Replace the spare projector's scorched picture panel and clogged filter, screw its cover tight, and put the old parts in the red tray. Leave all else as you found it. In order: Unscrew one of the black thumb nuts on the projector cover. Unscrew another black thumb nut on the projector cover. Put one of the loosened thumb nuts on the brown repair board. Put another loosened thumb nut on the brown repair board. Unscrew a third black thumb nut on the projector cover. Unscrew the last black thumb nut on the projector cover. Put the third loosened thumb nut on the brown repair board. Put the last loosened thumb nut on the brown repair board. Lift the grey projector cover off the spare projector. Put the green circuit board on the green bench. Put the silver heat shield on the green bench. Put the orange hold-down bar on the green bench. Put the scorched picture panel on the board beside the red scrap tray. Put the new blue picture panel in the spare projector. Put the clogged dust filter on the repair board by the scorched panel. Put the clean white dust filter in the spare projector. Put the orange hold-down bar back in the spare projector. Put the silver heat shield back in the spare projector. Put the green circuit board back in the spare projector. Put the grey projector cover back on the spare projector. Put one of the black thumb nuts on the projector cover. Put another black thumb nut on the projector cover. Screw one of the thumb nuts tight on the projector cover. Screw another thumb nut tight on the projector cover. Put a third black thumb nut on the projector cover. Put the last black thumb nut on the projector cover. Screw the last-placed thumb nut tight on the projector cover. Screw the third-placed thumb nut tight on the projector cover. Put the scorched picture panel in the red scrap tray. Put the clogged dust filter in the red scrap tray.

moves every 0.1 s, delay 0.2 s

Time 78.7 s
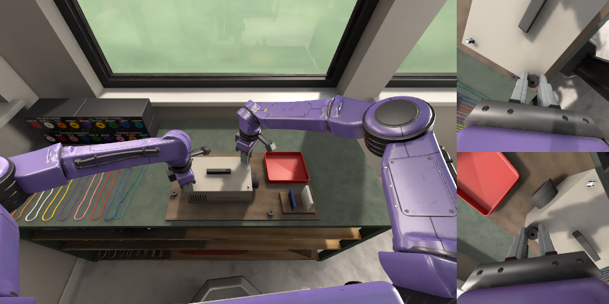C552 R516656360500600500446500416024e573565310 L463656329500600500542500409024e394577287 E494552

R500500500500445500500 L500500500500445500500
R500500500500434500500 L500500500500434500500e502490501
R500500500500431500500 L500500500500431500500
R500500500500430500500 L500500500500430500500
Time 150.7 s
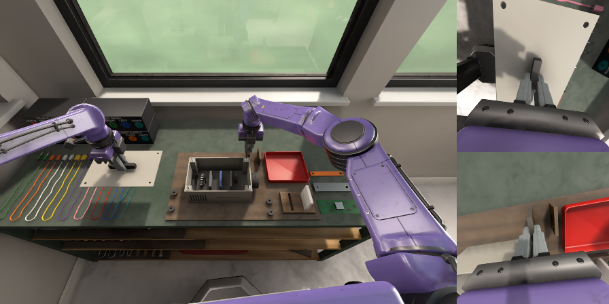C552 R519666379500600500600500501009e561580313 L407643342500600500499500600014e377564267 E494552

R500500500500500500497
R500500500500500500497
R500500500500500500513
hold
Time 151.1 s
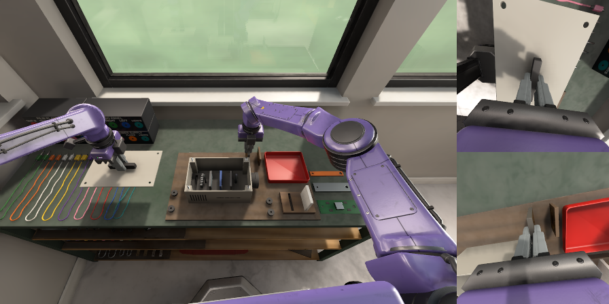C552 R519666379500600500600500501009e561580313 L407643342500600500499500600014e377564267 E494552

hold
hold
R500499500
R500493500
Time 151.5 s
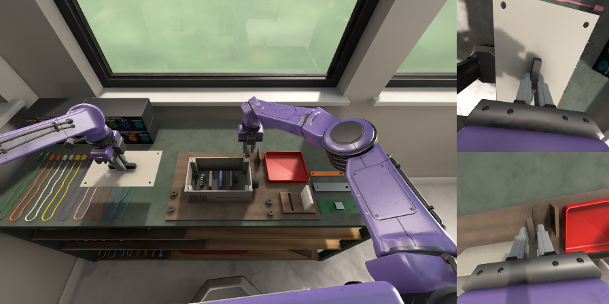C552 R519666379500600500600500501022e561580313 L407643342500600500499500600014e377564267 E494552

R501486499
R506474495
R512466488
R525470475
